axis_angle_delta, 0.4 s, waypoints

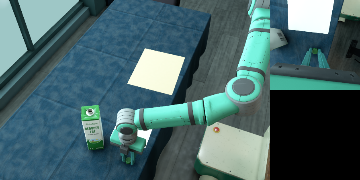R 390 590 765, 0 0 -100, -100 -3 0, 26. Camera 143 1098 1839, 26 -61 -75, -92 -40 0

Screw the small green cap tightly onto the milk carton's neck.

position: 0.1 -0.1 1.5; rotation: -0.21 -0.02 0.98 7.7; gripper: 1.6
